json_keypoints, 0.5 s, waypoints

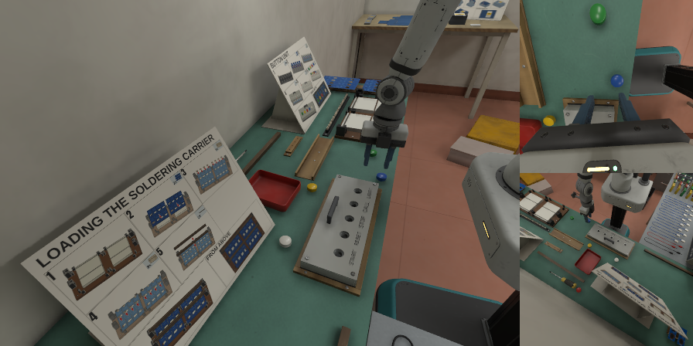R 380 -118 874, 1 0 -100, -100 -2 -1, 44. Base. Camera 451 613 1370, 30 -73 -61, -94 -33 -6
{"arm": {"points": [378.9, -117.5, 993.7, 412.6, -117.3, 874.1, 348.2, -118.3, 873.3]}, "base": [0.0, 0.0, 0.000]}

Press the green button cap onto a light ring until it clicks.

{"arm": {"points": [383.1, -180.9, 993.8, 409.9, -162.0, 874.0, 357.1, -198.9, 873.7]}}
